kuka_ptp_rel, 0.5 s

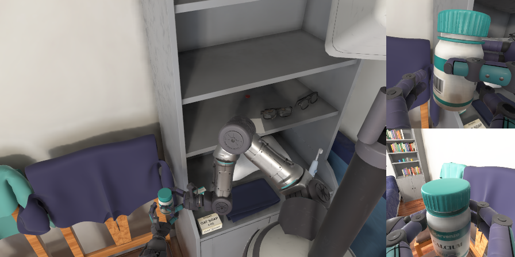R joints 127 9 14 131 -17 85 73, 399 -93 1091, 94 34 -5, 34 -94 0, 36, tips 0 -26 96, 8 21 97, -8 21 97. L joints 107 0 27 89 -69 59 98, 400 -87 1060, 34 -94 0, -94 -34 0, 51, tips 0 31 96, 8 -32 97, -8 -32 97. Torso joints 410. Camera 78 325 1798, 35 -68 -64, -90 -42 -4

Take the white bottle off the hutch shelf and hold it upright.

R: GRIP(21.0)
L: GRIP(39.6)
L: SET_thumb({thumb_x 0.0, thumb_y -3.3, thumb_z 0.0})
L: SET_index({index_x 0.0, index_y 6.9, index_z 0.0})
L: SET_middle({middle_x 0.0, middle_y 6.9, middle_z 0.0})
